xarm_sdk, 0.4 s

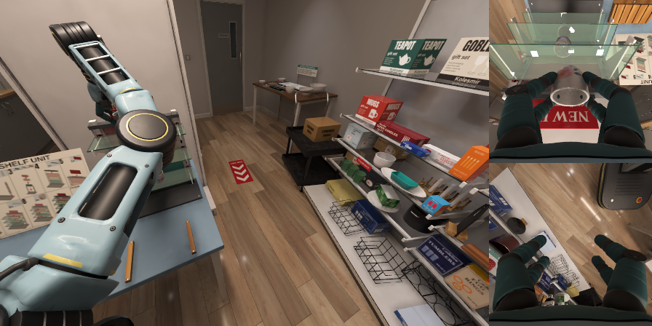R 201 -501 984, 0 0 -100, 0 100 0, 68, tips 19 -42 131, 19 42 131, -19 42 131, -19 -42 131. L 497 597 1195, 28 29 -91, -71 71 0, 33, tips 19 23 131, 19 -26 131, -19 -25 131, -19 23 130. Base. Head 20 36. Camera 134 29 1392, 76 28 -59, 34 -94 0
right.set_servo_cartesian([200.7, -501.1, 984.0, 179.9, -0.1, 179.8])
right.set_gripper_position(517)
right.move_thumb(18.6, -42.1, 131.3)
right.move_index(18.6, 42.1, 130.8)
right.move_middle(-18.6, 42.4, 131.2)
right.move_ring(-18.6, -42.5, 131.0)
left.set_servo_cartesian([497.4, 596.9, 1195.4, 179.7, 23.9, -135.1])
left.set_gripper_position(249)
left.move_thumb(19.3, 23.4, 130.6)
left.move_index(18.6, -25.5, 130.7)
left.move_middle(-18.6, -24.6, 130.6)
left.move_ring(-18.6, 23.2, 130.4)
base.move(0.0, 0.0, 0.0)
head.move(20.0, 35.9)

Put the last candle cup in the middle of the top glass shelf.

right.set_servo_cartesian([201.0, -500.9, 984.0, 179.9, -0.1, 179.8])
right.set_gripper_position(521)
right.move_index(18.6, 42.5, 130.8)
right.move_middle(-18.6, 42.7, 131.2)
right.move_ring(-18.6, -42.8, 131.0)
left.set_servo_cartesian([524.6, 596.1, 1184.7, 180.0, 24.2, -135.0])
left.set_gripper_position(139)
left.move_thumb(18.9, 10.9, 127.0)
left.move_index(18.6, -6.5, 124.4)
left.move_middle(-18.6, -5.6, 124.4)
left.move_ring(-18.6, 6.2, 124.7)
base.move(0.1, 0.2, 0.0)
